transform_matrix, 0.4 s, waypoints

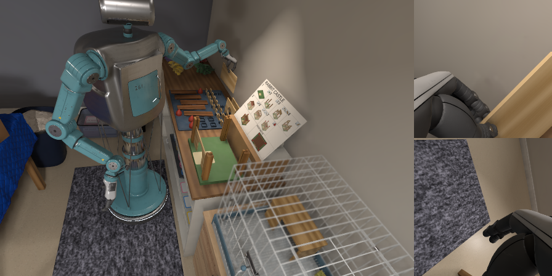R 156 -361 732, -53 -18 -83, 74 -57 -35, 96, tips 15 -12 123, 21 106 124, 4 106 125. L 230 811 1086, 5 5 -100, -70 -71 -7, 1, tips 16 -38 124, 20 -54 125, 5 -54 125. Base. Camera 811 -725 1774, -30 70 -65, 85 51 15
right matrix: 0.411 0.741 -0.532 0.156 0.800 -0.573 -0.180 -0.361 -0.438 -0.351 -0.828 0.732; gripper: 0.096; thumb: 0.015 -0.012 0.123; index: 0.021 0.106 0.124; middle: 0.004 0.106 0.125
left matrix: 0.714 -0.699 0.049 0.230 -0.700 -0.712 0.052 0.811 -0.002 -0.072 -0.997 1.086; gripper: 0.001; thumb: 0.016 -0.038 0.124; index: 0.020 -0.054 0.125; middle: 0.005 -0.054 0.125
base: 0.000 0.000 0.000

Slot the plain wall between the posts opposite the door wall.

right matrix: 0.411 0.741 -0.531 0.156 0.800 -0.573 -0.180 -0.361 -0.438 -0.351 -0.828 0.732
left matrix: 0.713 -0.699 0.048 0.245 -0.701 -0.711 0.049 0.767 0.000 -0.069 -0.998 1.166; gripper: 0.000; thumb: 0.018 -0.057 0.117; index: 0.020 -0.042 0.120; middle: 0.005 -0.047 0.121
base: 0.000 0.000 0.001
